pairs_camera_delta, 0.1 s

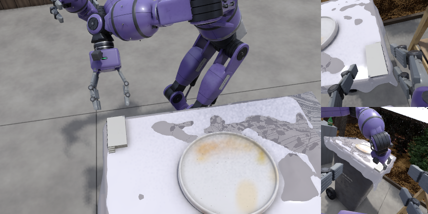R -291 -350 1129, 56 69 -46, -81 34 -47, 128. L -154 -14 991, 14 99 0, -99 14 -6, 81. Camera 1803, -5 -67 -74

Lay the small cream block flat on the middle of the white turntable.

R: position x=+0 y=+0 z=+0 | L: position x=+1 y=+6 z=-1 rotation rx=+6.5 ry=-0.8 rz=+0.3
